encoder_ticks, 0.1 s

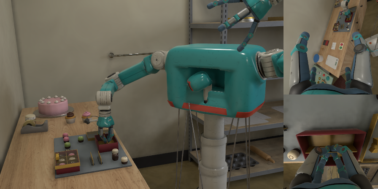R joints 11 66 -25 116 -118 88 30, 342 -409 41, 1 -1 -100, -99 -12 -1, 0, tips 0 -6 124, 8 0 123, 0 7 123, -8 0 123. L joints 84 63 -22 73 -62 96 -118, 497 255 579, 21 -79 -58, -97 -26 1, 126, tips 0 73 123, 73 0 123, 0 -73 123, -73 0 123. Torso joints 485. Base. Camera 1335 607 601, -76 -60 -23, -61 79 -3
2177,2801,1767,3371,711,3052,2392,0,0,-6,124,8,0,123,0,7,123,-8,0,123,3003,2759,1799,2876,1344,3144,708,126,0,73,123,73,0,123,0,-73,123,-73,0,123,485,0,0,2048

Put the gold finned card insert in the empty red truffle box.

2177,2802,1767,3371,711,3052,2392,0,0,-6,124,8,0,123,0,7,123,-8,0,123,3003,2759,1799,2876,1344,3144,708,126,0,73,123,73,0,123,0,-73,123,-73,0,123,485,0,0,2048
